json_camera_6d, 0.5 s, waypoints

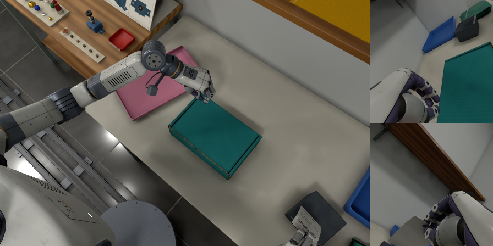R 303 282 702, 71 -31 63, 34 -64 -69, 0, tips 15 40 123, 24 51 125, 6 51 125, -10 40 58, -21 40 53. L 61 -82 911, 30 44 85, -91 -13 39, 2, tips 15 -38 124, 24 -55 125, 6 -55 125, -10 -40 66, -22 -39 60. Base. Camera 1760, -6 -39 -92
{"right": {"position": [0.303, 0.282, 0.702], "rotation": [-0.618, -0.706, 0.345, 0.338, -0.635, -0.695], "gripper": 0.000, "thumb": [0.015, 0.040, 0.123], "index": [0.024, 0.051, 0.125], "middle": [0.006, 0.051, 0.125], "ring": [-0.010, 0.040, 0.058], "little": [-0.021, 0.040, 0.053]}, "left": {"position": [0.061, -0.082, 0.911], "rotation": [-0.280, 0.891, -0.358, -0.912, -0.130, 0.389], "gripper": 0.002, "thumb": [0.015, -0.038, 0.124], "index": [0.024, -0.055, 0.125], "middle": [0.006, -0.055, 0.125], "ring": [-0.010, -0.040, 0.066], "little": [-0.022, -0.039, 0.060]}, "base": [0.000, 0.000, 0.000]}

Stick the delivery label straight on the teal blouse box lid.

{"right": {"position": [0.233, 0.192, 0.738], "rotation": [-0.799, -0.513, 0.312, 0.200, -0.718, -0.667], "gripper": 0.000, "thumb": [0.016, 0.051, 0.119], "index": [0.022, 0.045, 0.122], "middle": [0.005, 0.043, 0.122], "ring": [-0.011, 0.042, 0.056], "little": [-0.021, 0.041, 0.051]}, "left": {"position": [0.061, -0.082, 0.911], "rotation": [-0.280, 0.891, -0.357, -0.912, -0.130, 0.389], "gripper": 0.002, "thumb": [0.015, -0.038, 0.124], "index": [0.024, -0.055, 0.125], "middle": [0.006, -0.055, 0.125], "ring": [-0.009, -0.040, 0.066], "little": [-0.021, -0.039, 0.060]}, "base": [0.000, 0.000, 0.000]}
